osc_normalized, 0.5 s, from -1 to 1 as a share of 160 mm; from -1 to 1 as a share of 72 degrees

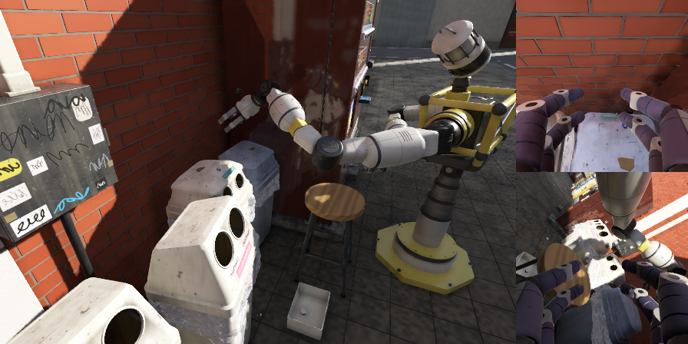R 331 367 747, 10 99 -4, 47 -2 88, 85, tips 30 -56 235, 29 55 235, -29 55 235, -29 -55 235. L 980 831 903, 71 30 -64, 39 -92 0, 78, tips 30 52 234, 29 -52 234, -29 -52 235, -29 52 235. Camera -320 1735 1440, 66 -57 -48, -66 -75 -1

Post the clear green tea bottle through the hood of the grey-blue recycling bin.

done
